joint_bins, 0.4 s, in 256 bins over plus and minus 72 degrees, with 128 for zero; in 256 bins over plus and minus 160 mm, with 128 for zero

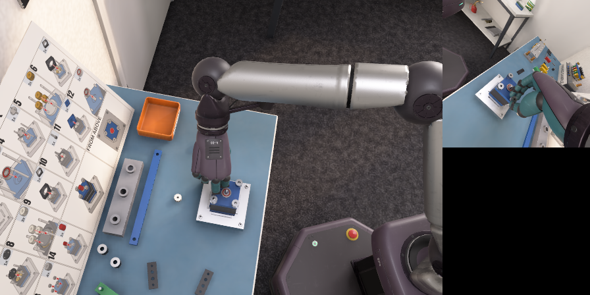R joints 67 47 41 68 5 87 -112, 472 -276 107, 1 0 -100, 19 98 0, 7, tips 15 34 124, 24 56 126, 7 57 125, -10 42 56, -22 42 51. Torso joints 609. Base. Camera 584 14 925, -15 -40 -91, -97 24 6

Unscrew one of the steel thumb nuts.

112 137 131 111 98 160 77 0 128 128 128 128 128 128 128 128 128 128 128 128 128 128 128 128 128 128 128
